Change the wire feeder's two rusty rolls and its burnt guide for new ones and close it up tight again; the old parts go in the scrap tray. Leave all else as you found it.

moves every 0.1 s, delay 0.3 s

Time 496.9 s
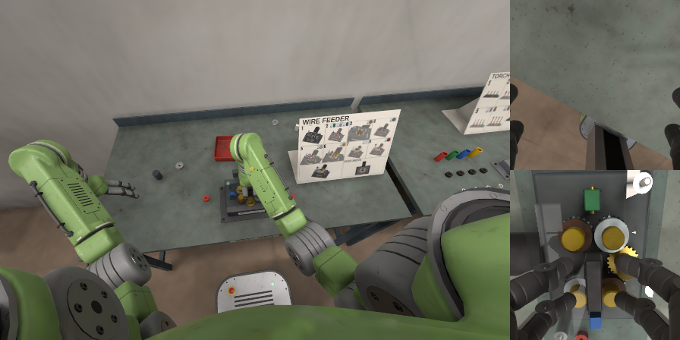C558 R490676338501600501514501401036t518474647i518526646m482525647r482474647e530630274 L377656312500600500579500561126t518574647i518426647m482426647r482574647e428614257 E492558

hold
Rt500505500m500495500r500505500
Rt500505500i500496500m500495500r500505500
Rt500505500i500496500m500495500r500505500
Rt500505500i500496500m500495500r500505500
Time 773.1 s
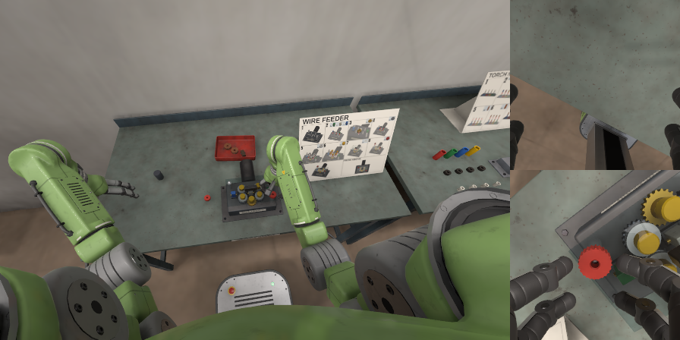C558 R515677337500600499407500537036t518474647i518526647m482525646r482474647e539634266 L377655312500600500579500561126t518574647i518426647m482426647r482574647e427614257 E492558

R495500498500464500500
R495500498500463500500
R496500497500463500500e500492498
R497500495500464501500
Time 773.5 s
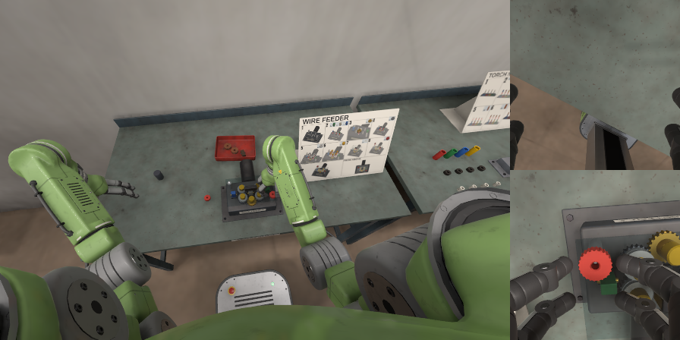C558 R512677337501600499401501483036t518474647i518526647m482525646r482474647e538632267 L377655312500600500579500561126t518574647i518426647m482426647r482574647e427614257 E492558

R497499495500464501500
R497499495501464500500
R497499495501464500500
R498499494500464500500
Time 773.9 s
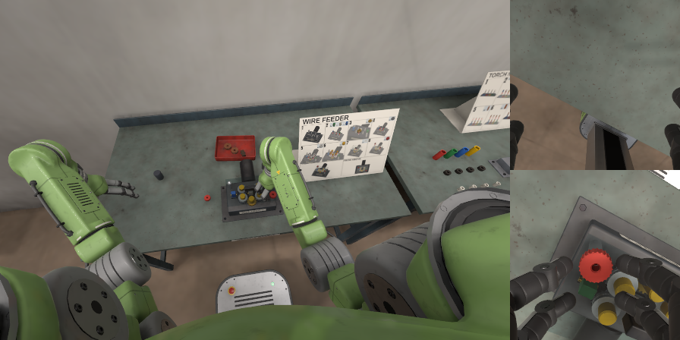C558 R510677336501600499425500434036t518474647i518526647m482525646r482474647e538629266 L377655312500600500579500561126t518574647i518426647m482426647r482574647e427614257 E492558

R498499494500464500500
R499498494500463500500
R500499494500463500500
R501500494500464500500
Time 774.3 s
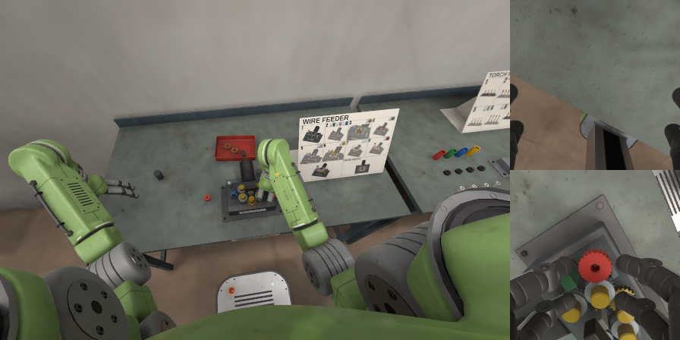C558 R509677334501600500470500405036t518474647i518526647m482525646r482474647e538627264 L377655312500600500579500561126t518574647i518426647m482426647r482574647e427614257 E492558

R502500494500464500500
R503499494500464500500
R504500493500463500500
R504500494500463500500
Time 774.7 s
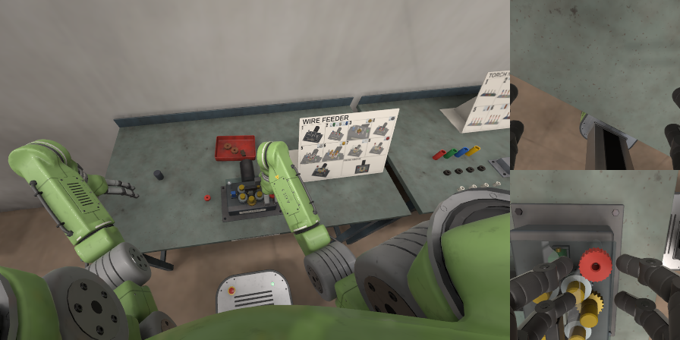C558 R508677332501600501525501403036t518474647i518526647m482525646r482474647e539625262 L377655312500600500579500561126t518574647i518426647m482426647r482574647e427614257 E492558

R504500495500464500500
R505500496500464500500
R506500496500464500500
R506499497500464501500e502490496
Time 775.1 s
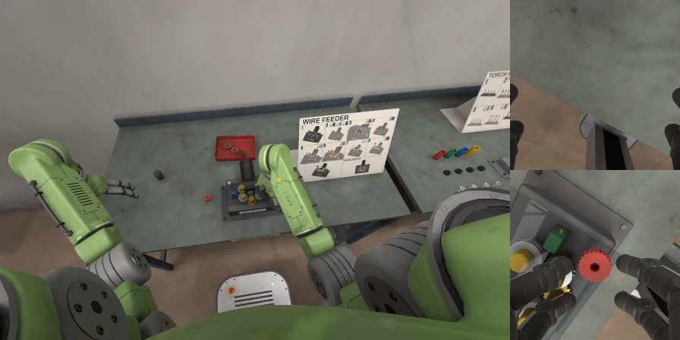C558 R510677330501600501572500431036t518474647i518526647m482525646r482474647e540623259 L377655313500600500579500561126t518574647i518426647m482426647r482574647e427614257 E492558

R507499498500463500500
R507500498500463500500e501498498
R506500499500464500500
R506500500500464500500
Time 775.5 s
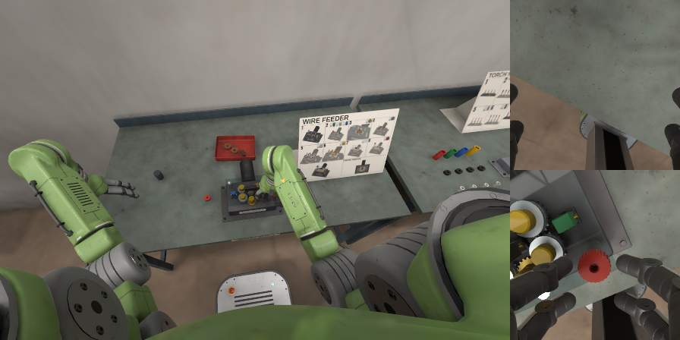C558 R512677329500600501598501478036t518474647i518526647m482525646r482474647e541620257 L377655313500600500579500561126t518574647i518426647m482426647r482574647e427614257 E492558

R506499500500466500500e500501500
R505499500500474500500
R503499500500483500500
R502499500500491500500
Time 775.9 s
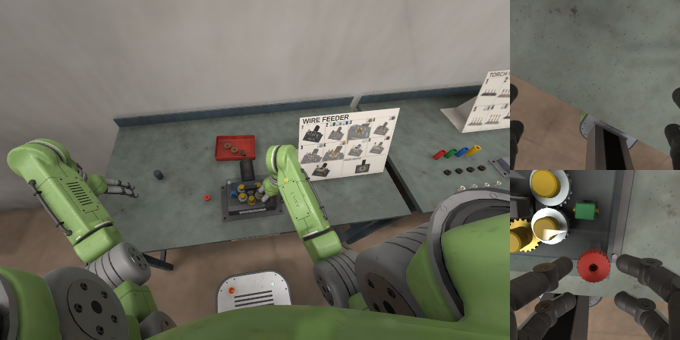C558 R514676329499600501595500533036t518474647i518526647m482525646r482474647e542618256 L377655313500600500579500561126t518574647i518426647m482426647r482574647e427613258 E492558

R501500499
hold
hold
R501502499t501504500i500495500m500496500r500504500 L501502499
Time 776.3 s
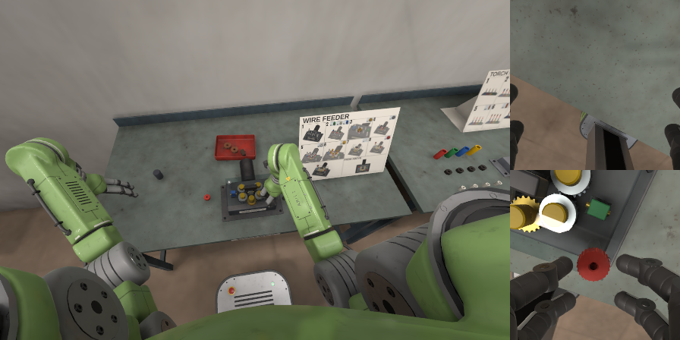C558 R515675329499600500585501553036t518474647i518526647m482525646r482474647e542617256 L377654313500600500579500561126t518574647i518426647m482426647r482574647e427613258 E492558

R500501500t501505500r500505500
Rt500505500i500495500m500496500r500505500
Rt500505500i500495500m500496500r500505500
Rt500505500i500495500m500496500r500505500
Rt500500499i500495500m500496500r500505500
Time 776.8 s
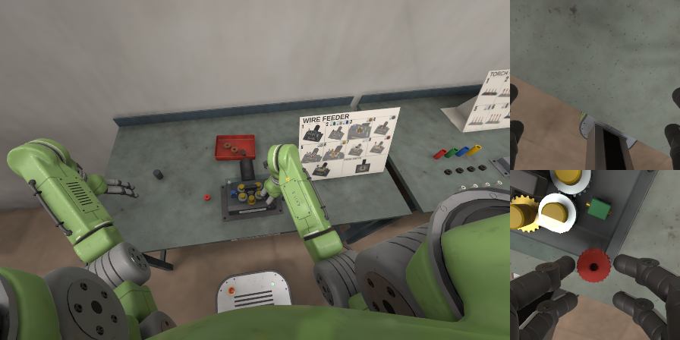C558 R515676329499600500585501553030t519477647i518523647m482523646r482477647e542618257 L377655313500600500579500561126t518574647i518426647m482426647r482574647e427613258 E492558

Rt500499500i500500499m500496501r500505500
Ri500500499m500496500r500505500
Rm500495500r500505500
Rm500495500r500505500
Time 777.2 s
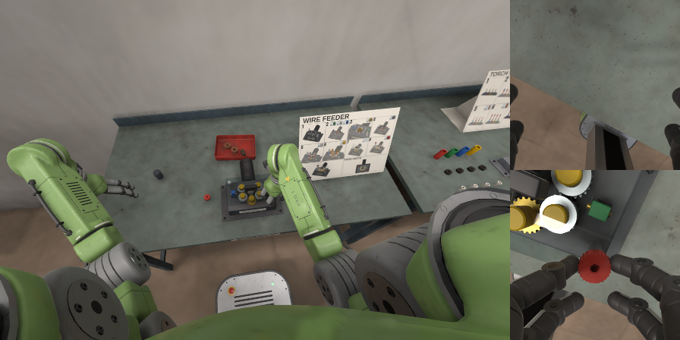C558 R515676329499600500585500553023t519480647i518520647m482518646r482483647e542617257 L377655313500600500579500561126t518574647i518426647m482426647r482574647e427613258 E492558

Rm500495500r500505500
Rm500495500r500505500
Rm500495500r500505500
Rm500495500r500505500
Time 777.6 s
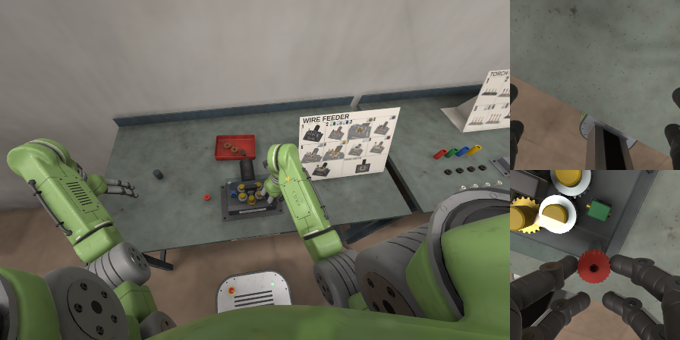C558 R515676329499600500585501553025t519479647i518520647m482513647r482488647e542617257 L377655313500600500579500561126t518574647i518426647m482426647r482574647e427613258 E492558

Rt500502499m500499499r500501499
Rt500516494i500479492m500481489r500519489
Rt500529486i500462479m500464475r500535474
Rt500532483i500457473m500460470r500540469
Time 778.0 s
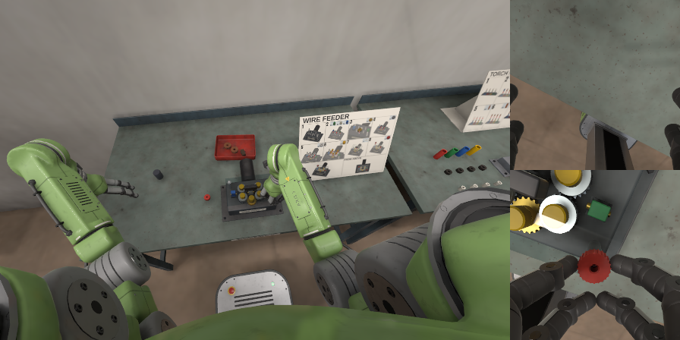C558 R515676329499600500585501553025t519479647i518520647m482508647r482494647e542617257 L377655313500600500579500561126t518574647i518426647m482426647r482574647e427613258 E492558

Rt500532482i500457472m500461469r500540468
Ri500456472m500460469
R501499498500504500500t500532481i500455470m500459467r500541466
R500499498500512500500t499533481i500455469m500459466
R499499498500521500500t499534480i500453467m500457464r500543463
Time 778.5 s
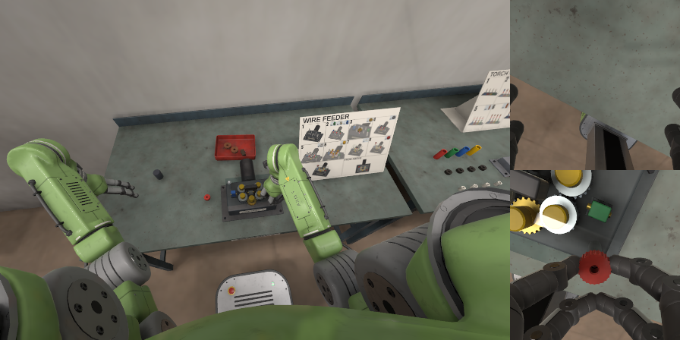C558 R515676329499600500585501553019t519483646i518518646m482505645r482496645e542618256 L377655312500600500579500561126t518574647i518426647m482426647r482574647e427613257 E492558

R498498497501530500500
R497498497501535500500
R496498498500537500500
R496498498500538501500
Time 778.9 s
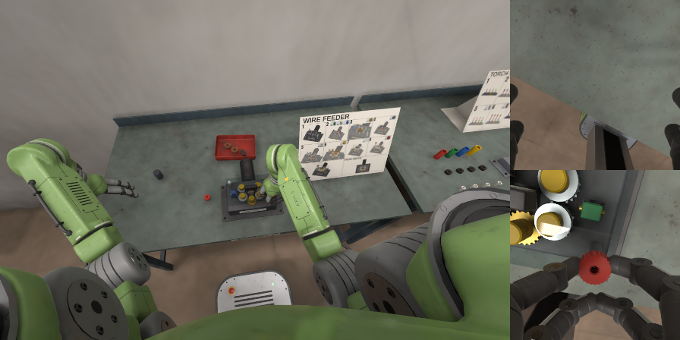C558 R514676329500600500595500532019t518483646i518517646m482505645r482496645e542618257 L377655312500600500579500561126t518574647i518426647m482426647r482574647e427613257 E492558

R496499499500537500500 L501499498
R496499500500537500500
R496499500500538500500
R496499501500537500500
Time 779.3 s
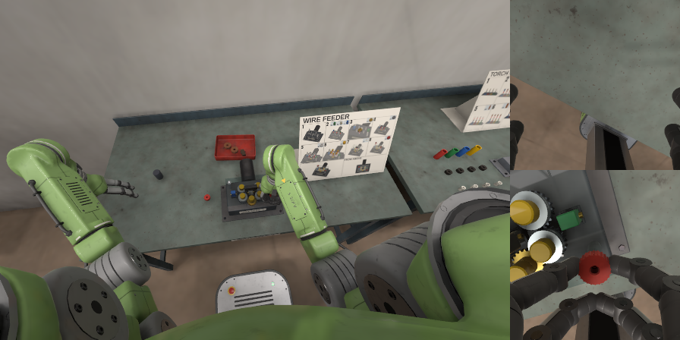C558 R512676328500600501598500479019t518483646i518517646m482505645r482496645e541621257 L377655312500600500579500561126t518574647i518426647m482426647r482574647e427613257 E492558

R497499502500537500500
R497500503501537500500
R498500504501537500500
R498499504500537500500
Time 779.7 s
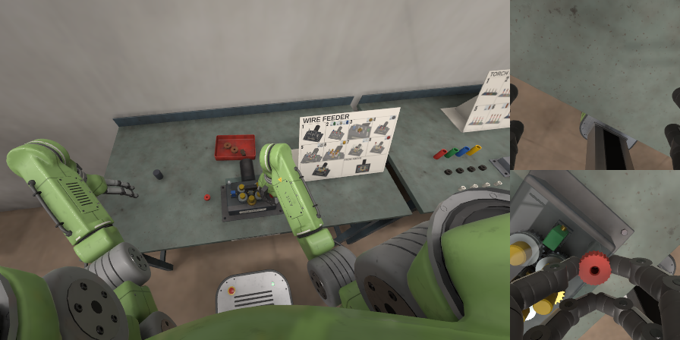C558 R510676330501600500572500431019t518483646i518517646m482505645r482496645e540624259 L377655312500600500579500561126t518574647i518426647m482426647r482574647e427613257 E492558

R498499505500537500500
R499499505500537500500
R500499505500536501500
R501498505500536500500
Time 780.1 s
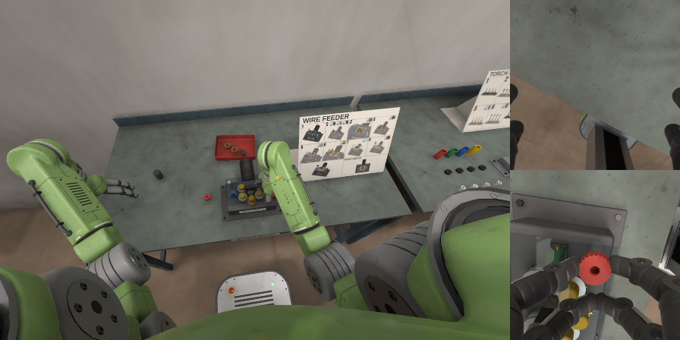C558 R509676332501600501524500403018t518483646i518518646m482505645r482496645e539627262 L377655312500600500579500561126t518574647i518426647m482426647r482574647e427613258 E492558

R501498505501537500500
R502498505501537500500
R503498505500536500500
R503499505500536500500
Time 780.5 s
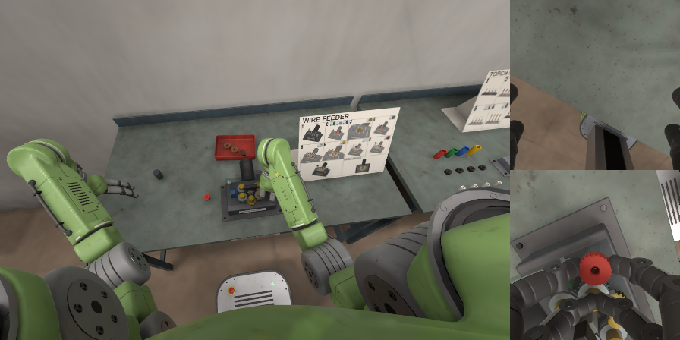C558 R509676334501600500470500405018t518483646i518518646m482505645r482496645e538629264 L377655312500600500579500561126t518574647i518426647m482426647r482574647e427613258 E492558

R503499505501536500500
R504498504501536500500
R504499504500536500500
R505499504500537500500
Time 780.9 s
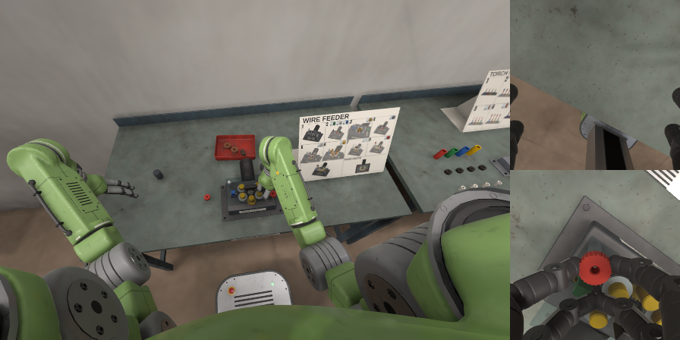C558 R510676336501600499424500435019t518483646i518518646m482505645r482496645e538631266 L377655313500600500579500561126t518574647i518426647m482426647r482574647e427613258 E492558

R506498502500537500500
R506498501501536500500
R506498501501536500500
R507498501500536500500
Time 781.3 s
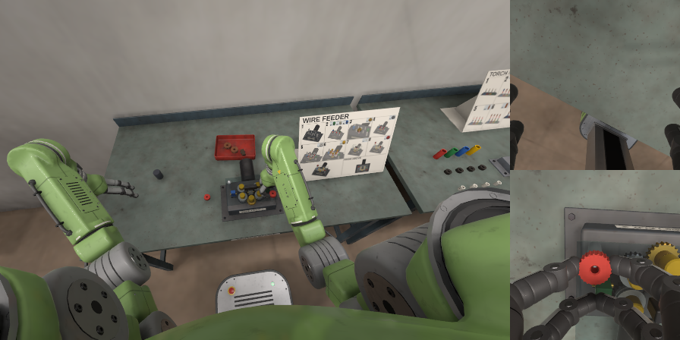C558 R512676337501600499401500484019t518483646i518517646m482505645r482496645e538633268 L377655313500600500579500561126t518574647i518426647m482426647r482574647e427613258 E492558

R507498500500537500500t501534480i499453467
R507499499501537499500i499453467
R507498498501537500500i499453467
R506498497500536500500t499534480i499453467e502499497
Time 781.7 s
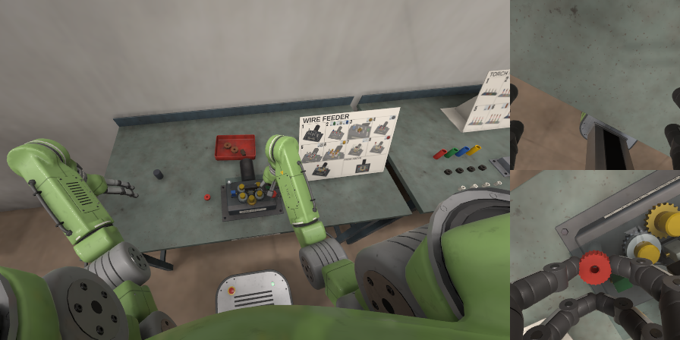C558 R514676336500600498407500538019t518483646i518517646m482505645r482496645e538636267 L377655313500600500579500561126t518574647i518426647m482426647r482574647e427613258 E492558

R506499497500536500500
R505499496500537500500e502498496
R505499496500537500500
R504499496500532500500e501498496
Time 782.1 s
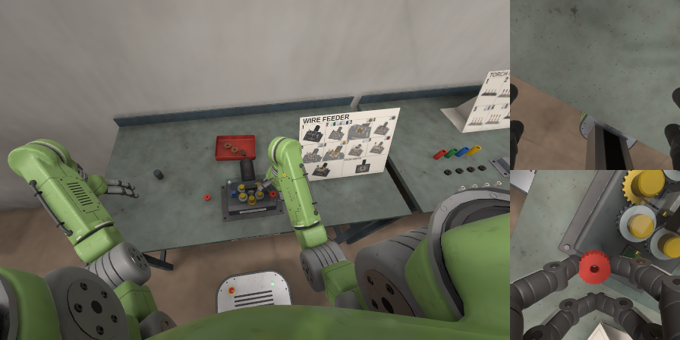C558 R516677335500600499441501581019t519483646i518517646m482505645r482496645e539638266 L377656313500600500579500561126t518574647i518426647m482426647r482574647e427614258 E492558

R503498497501525500500
R503498498501516500500
R503498500500507500500
hold
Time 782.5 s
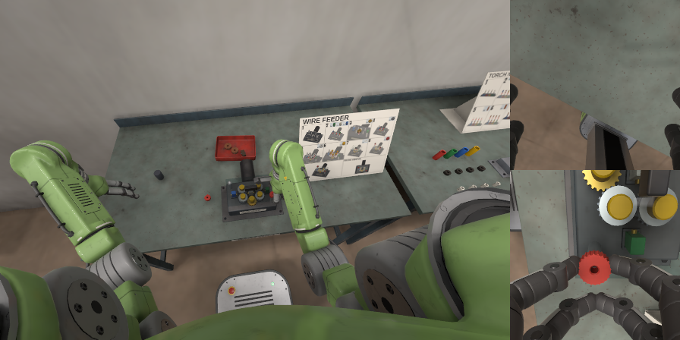C558 R517677333499600499487501599018t518483646i518517646m482505645r482496645e540638264 L377656312500600500579500561126t518574647i518426647m482426647r482574647e428614258 E492558

hold
R501500499500500500500 L502496499
hold
hold
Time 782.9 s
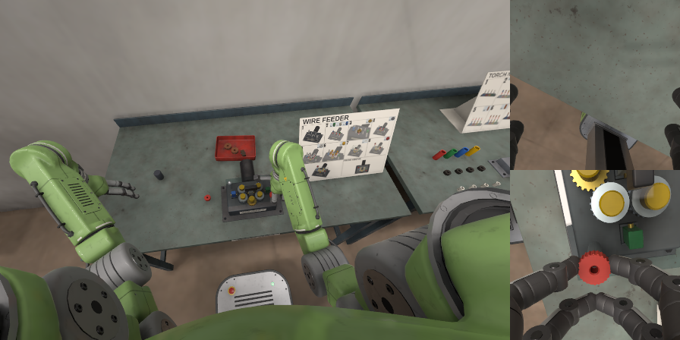C558 R517677332499600499498501600018t518483646i518517646m482505645r482496645e540639263 L377656312500600500579500561126t518574647i518426647m482426647r482574647e428614257 E492558

hold
L500497499
hold
Ri499453467
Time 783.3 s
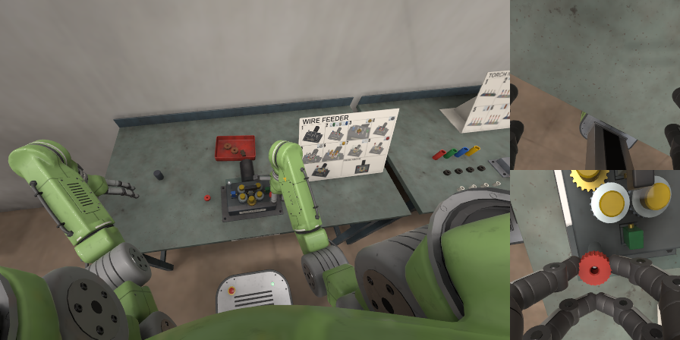C558 R516678332499600499498501600018t518483646i518517646m482505645r482496645e540639263 L377655312500600500579500561126t518574647i518426647m482426647r482574647e427614257 E492558

Ri499453467
Ri499453467 L502496499
Ri499453467
Ri499453467
Ri499453467 L501500499
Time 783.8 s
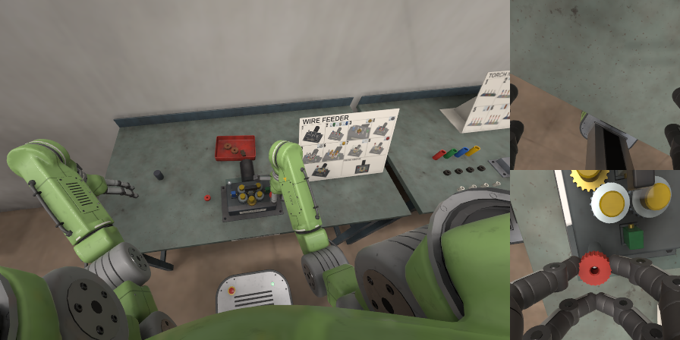C558 R516678332499600499498501600018t518483646i518517646m482505645r482496645e540639263 L377655312500600500579500561126t518574647i518426647m482426647r482574647e427613257 E492558

Ri499453467
Rt500520491i499470485m500473483r500527483
Rt500502499i500497499m500497499r500503499
Rt500499500i500501500m500501500r500499500
Rt500499500i500501500m500501500
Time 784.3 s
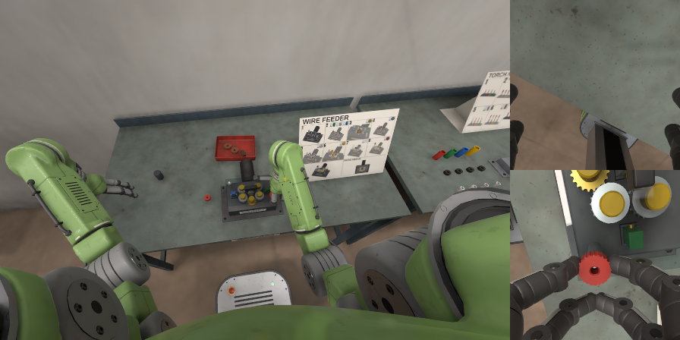C558 R516677332499600499498501600019t518482646i518518646m482505645r482496645e540639263 L377654312500600500579500561126t518574647i518426647m482426647r482574647e427613257 E492558

Rt500499500i500501500m500501499r500499499
Rt500498500i500501500m500501500r500499500
Rt500492500i500508500m500511500r500488500
Rt500490500i500510500m500516501r500482501
Rt500494500i500506500m500515501
Rt500499500i500501500r500490501
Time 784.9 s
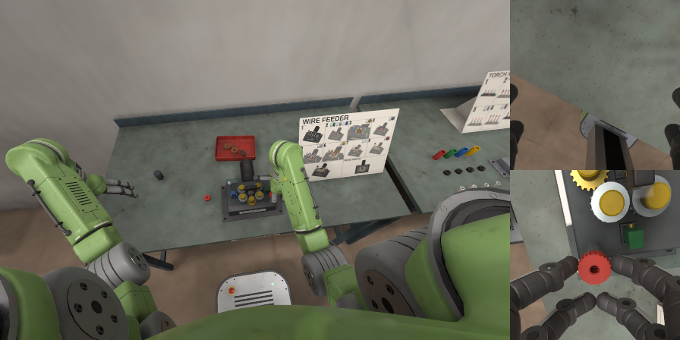C558 R517678332499600499498501600026t518479646i518521646m482509645r482493645e540639263 L377654312500600500579500561126t518574647i518426647m482426647r482574647e427613257 E492558

Rt500503500i500498500
Rm500502500
R501498500500496500500
R502496501501489500500
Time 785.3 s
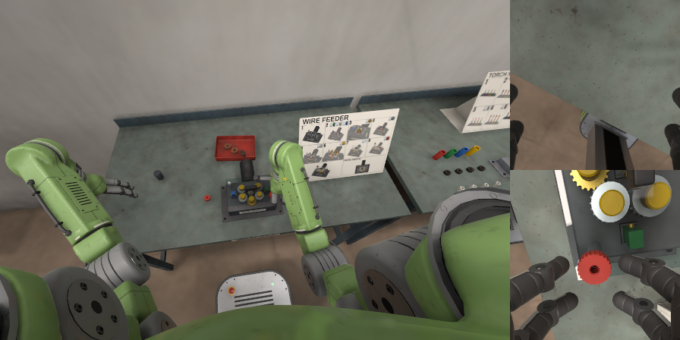C558 R516678332499600499498501600040t518471646i518528646m482524646r482476646e540639263 L377654312500600500579500561126t518574647i518426647m482426647r482574647e427613257 E492558

R503496502501480500500
R501498503500471500500
R499499504500466500500
R498500504500464500500
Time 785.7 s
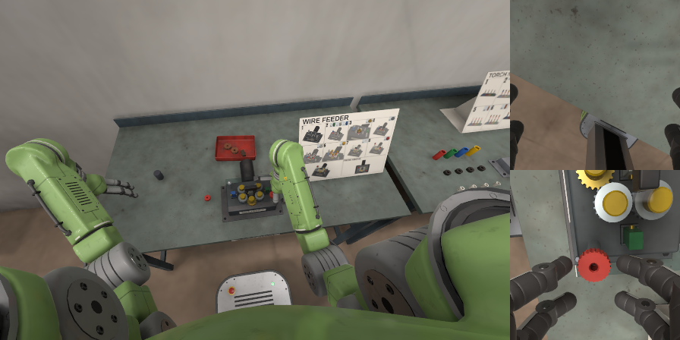C558 R517677333499600499486500599037t518474646i518526646m482526646r482475647e540638263 L377654312500600500579500561126t518574647i518426647m482426647r482574647e427613257 E492558

R498500503500463500500
R497500503500464500500
R497500503500464500500
R496499502500464500500 L501499499
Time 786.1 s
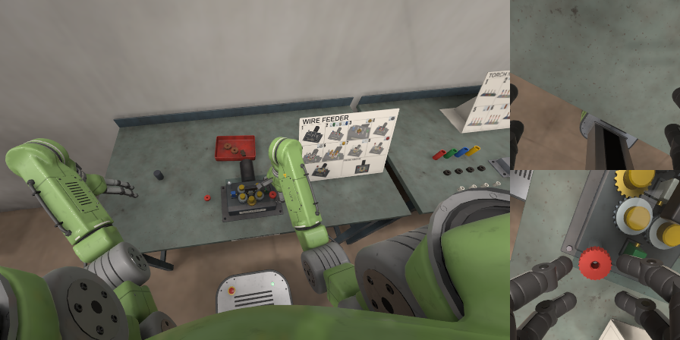C558 R516677335500600499439501579037t518474646i518526646m482526646r482475647e539636265 L377654312500600500579500561126t518574647i518426647m482426647r482574647e427613257 E492558

R496499501501463500500
R495499500501463501500
R495499500500464501500
R495499499500464500500
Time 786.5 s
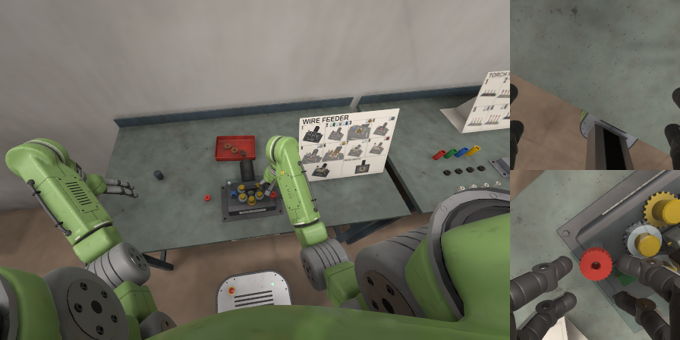C558 R515677336501600499407501536037t518474646i518526646m482526646r482475647e539634266 L377654312500600500579500561126t518574647i518426647m482426647r482574647e427613257 E492558

R495500499500464500500
R496500498500464500500
R496500497500463500500
R495499496500463500500
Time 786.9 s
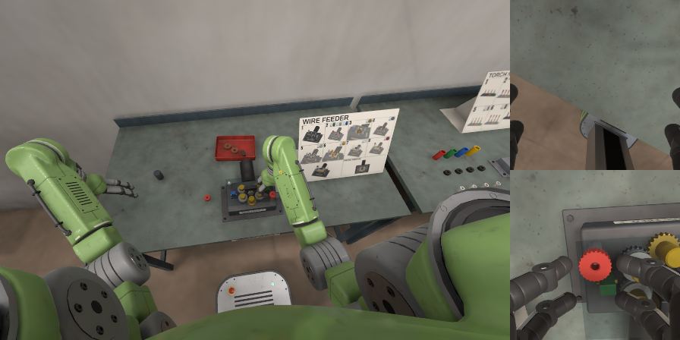C558 R512677336501600499402501482037t518474646i518526646m482526646r482475647e538632266 L377654312500600500579500561126t518574647i518426647m482426647r482574647e427613257 E492558

R496499496500464500500
R497499496501464500500
R498500494500464501500e501492495
R498499494500464501500
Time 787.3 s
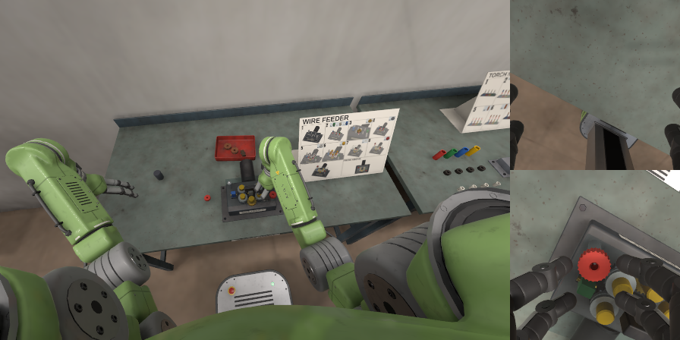C558 R510676336501600499426500433037t518474646i518526646m482526646r482475647e538630266 L377654312500600500579500561126t518574647i518426647m482426647r482574647e427613257 E492558

R499499494500464500500
R499499494500464500500
R500500494500463500500
R501500494500463500500
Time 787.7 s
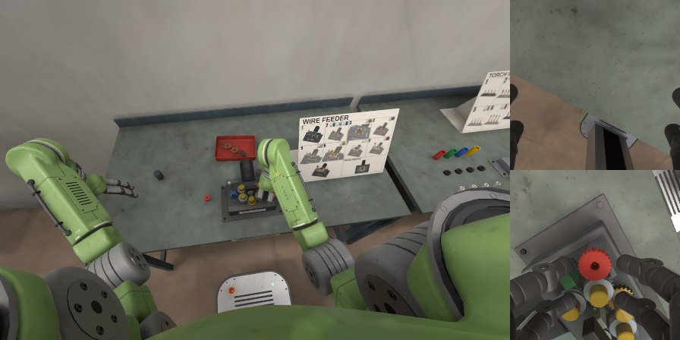C558 R509677334501600500472500404037t518474646i518526646m482526646r482475647e538627264 L377654312500600500579500561126t518574647i518426647m482426647r482574647e427613257 E492558

R502499494500464500500
R503499494500464500500
R504500493500464500500
R504499494500464501500
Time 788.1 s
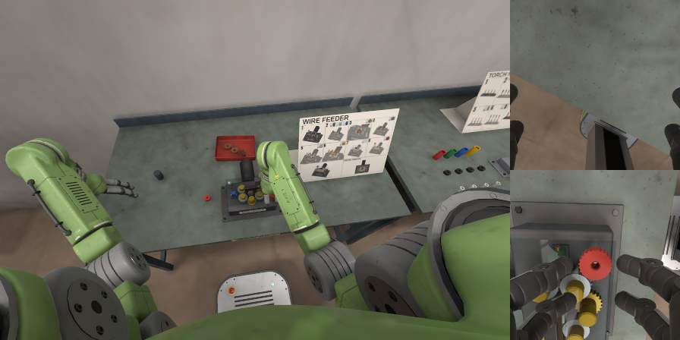C558 R508676332501600500526500404037t518474646i518526646m482526646r482475647e539625262 L377654312500600500579500561126t518574647i518426647m482426647r482574647e427613257 E492558

R504499495500463501500
R505500496500463500500
R506500497500464500500
R506499497500464500500
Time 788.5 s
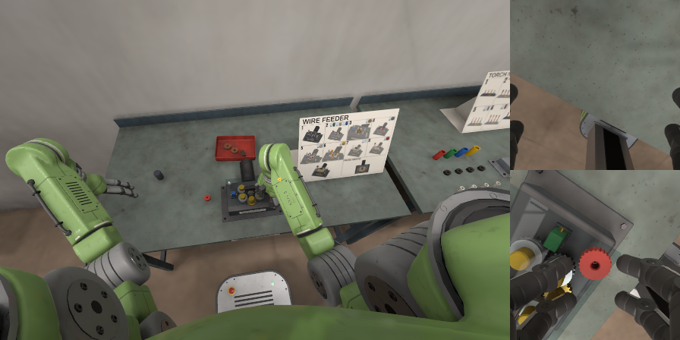C558 R509676330500600501573500432037t518474646i518526646m482526646r482475647e540623259 L377654312500600500579500561126t518574647i518426647m482426647r482574647e427613258 E492558

R507500497501464500500
R507500499501463500500
R506499500500463500500
R506499500500464500500
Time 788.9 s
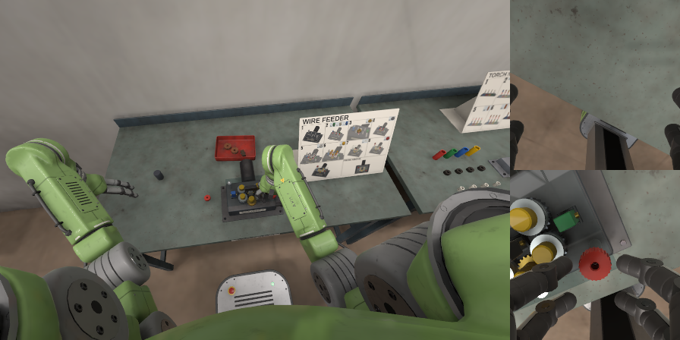C558 R511676328500600501598500480037t518474646i518526646m482526646r482475647e541621258 L377654312500600500579500561126t518574647i518426647m482426647r482574647e427613257 E492558

R506500500500468500500
R505499501500474500500e500501501
R503500499500483500500
R502500499500492500500
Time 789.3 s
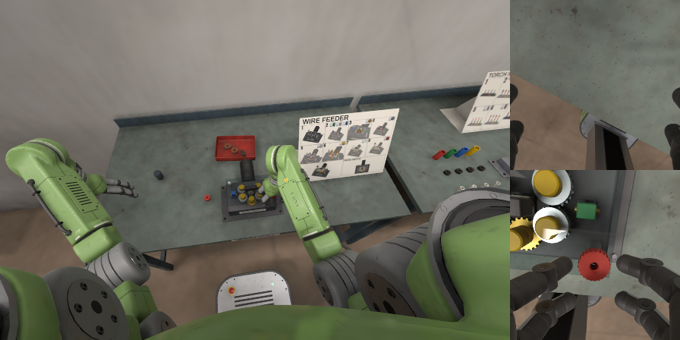C558 R514676329499600501594500533037t518474646i518526646m482526646r482475647e542618256 L377654312500600500579500561126t518574647i518426647m482426647r482574647e427613258 E492558

hold
hold
Rt500501500i500498500m500498500r500502500
Rt500504500i500496500m500495500r500505500
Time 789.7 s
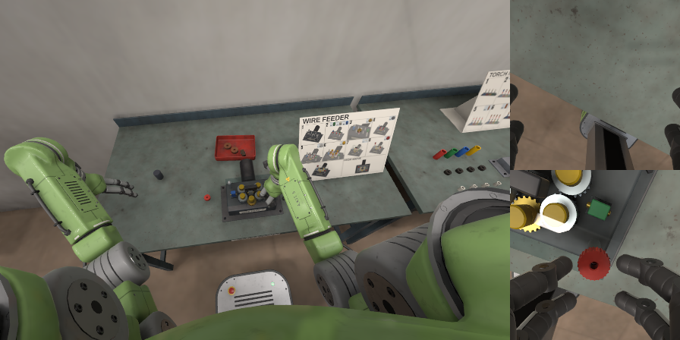C558 R515676329499600500585501553037t518474646i518526646m482526646r482475647e542618256 L377653312500600500579500561126t518574647i518426647m482426647r482574647e427612258 E492558

Ri500496500
Rt500504500i500496500m500495500r500505500
Rt500504500i500496500m500495500r500505500
Rt500504500i500496500m500495500r500505500
Rt500501500i500496500m500495500r500505500
Rt500499500i500496500m500495500r500505500
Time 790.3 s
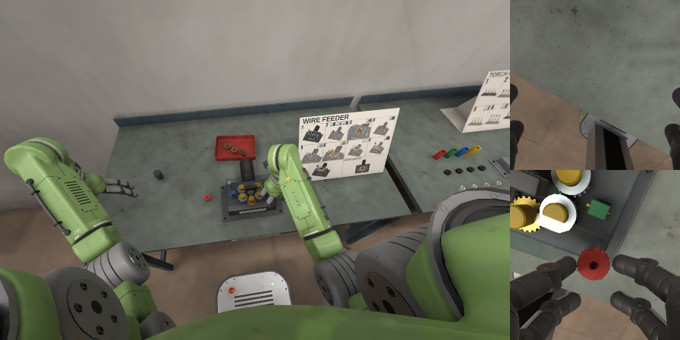C558 R515676329499600500585500553028t518478646i518522646m482521646r482479647e542618256 L377653312500600500579500561126t518574647i518426647m482426647r482574647e427613258 E492558

Ri500501500m500495500r500505500
Rt500499500m500495500r500505500
Rm500495500r500505500
Rm500495500r500505500
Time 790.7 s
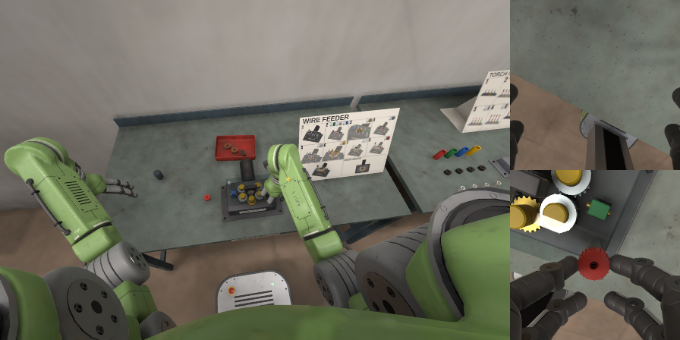C558 R515676329499600500585500553024t518479646i518519647m482515646r482485647e542618256 L377653312500600500579500561126t518574647i518426647m482426647r482574647e427613258 E492558

Rm500495500r500505500
Rm500495500r500505500
Rt500512496i500482494m500484492r500516492
Rt500501500i500498500m500498499r500503499
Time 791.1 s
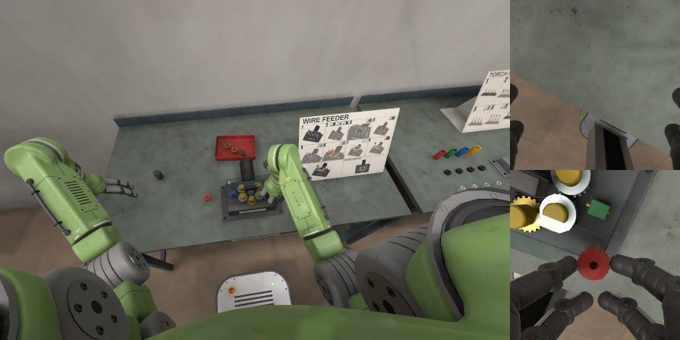C558 R515676329499600500585500553026t518478646i518521647m482509647r482491647e542618256 L377653312500600500579500561126t518574647i518426647m482426647r482574647e427613258 E492558

Rt500503499i500495499m500493497r500507497
Rt500517493i500475489m500474485r500526485
Rt500531484i500459474m500459468r500541468
Rt500535480i500453467m500454460r500546459
hold
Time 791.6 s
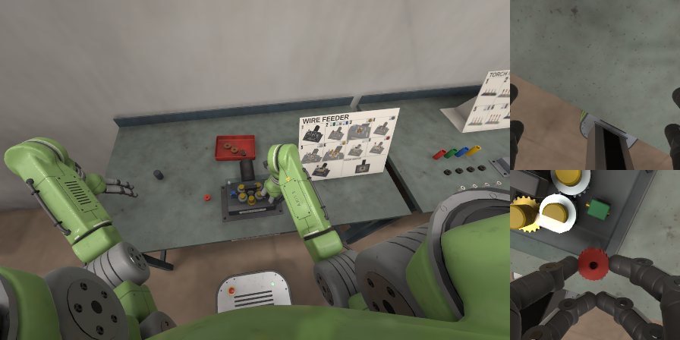C558 R515676329499600500585500553023t518480646i518518646m482506646r482494647e542618256 L377653312500600500579500561126t518574647i518426647m482426647r482574647e427613258 E492558

hold
R500499499500508500500
R499499498500517500500
R497499497500526500500
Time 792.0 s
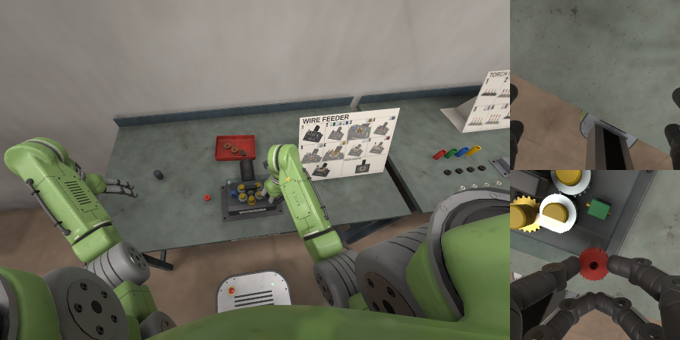C558 R515676329499600500585501553019t518482645i518517646m482504645r482495646e542618256 L377653312500600500579500561126t518574647i518426647m482426647r482574647e427612258 E492558

R496500497501533500500
R496500498501536500500
R496500498500536500500
R495500500500537500500
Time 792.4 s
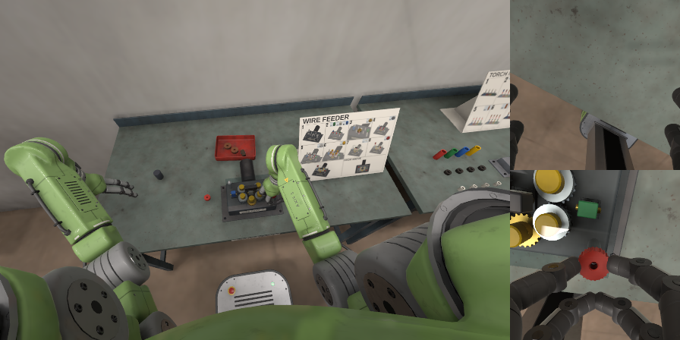C558 R514676328500600500597500525019t518482645i518517646m482504645r482495646e542619256 L377653312500600500579500561126t518574647i518426647m482426647r482574647e427612257 E492558

R495500501500537501500
R495500501500536501500
R495500502500536500500
R496499503500537500500
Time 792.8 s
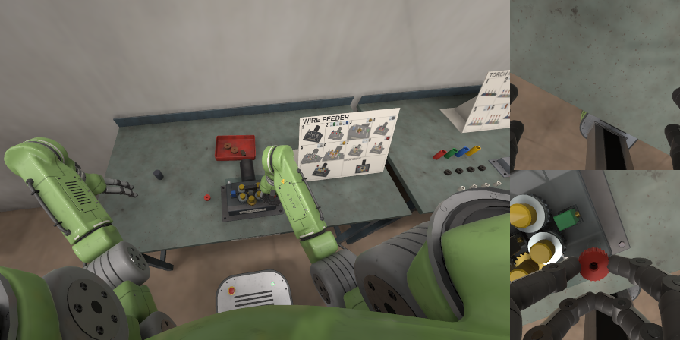C558 R511676328500600501596500471019t518482645i518517646m482504645r482495646e541622257 L377653312500600500579500561126t518574647i518426647m482426647r482574647e427613258 E492558

R496499503500537500500
R497499504500536500500
R498499504500536500500
R499499505500537500500
